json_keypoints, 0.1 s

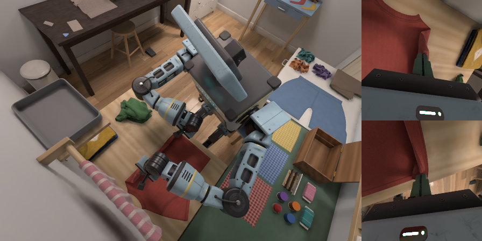R 283 2 811, 8 -25 -96, 26 -93 26, 2. L 582 100 874, 27 -21 -94, 28 -92 28, 2. Base. Camera 608 267 1709, -36 -32 -87, -82 55 14
{"right": {"points": [274.2, 32.0, 926.8, 280.4, 12.1, 808.1, 286.1, -8.7, 814.0]}, "left": {"points": [549.4, 125.2, 986.8, 584.8, 90.3, 877.0, 578.7, 110.5, 870.8]}, "base": [0.0, 0.0, 0.000]}

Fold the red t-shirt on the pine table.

{"right": {"points": [269.3, 50.2, 921.7, 277.5, 20.9, 805.1, 282.9, 1.4, 812.4]}, "left": {"points": [539.6, 167.0, 978.8, 577.3, 122.5, 873.4, 571.6, 141.1, 865.6]}, "base": [0.3, -0.2, 0.000]}
